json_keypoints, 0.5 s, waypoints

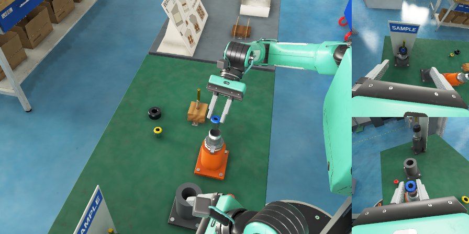R 468 -26 243, 17 78 -60, 98 -22 -1, 31. L 486 391 361, 71 -18 -68, -21 -98 3, 110. Base. Camera 428 635 943, 17 -66 -73, -97 -23 -2
{"right": {"points": [447.6, -119.7, 314.7, 443.4, -20.3, 243.0, 493.1, -31.4, 242.7]}, "left": {"points": [401.5, 412.8, 443.4, 472.6, 327.9, 363.6, 500.3, 454.9, 359.1]}, "base": [0.0, 0.0, 0.000]}

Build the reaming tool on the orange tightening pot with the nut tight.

{"right": {"points": [447.0, -119.3, 305.8, 450.6, -21.9, 234.0, 482.8, -28.8, 233.8]}, "left": {"points": [401.2, 412.3, 443.4, 472.4, 327.4, 363.7, 500.1, 454.4, 359.3]}}
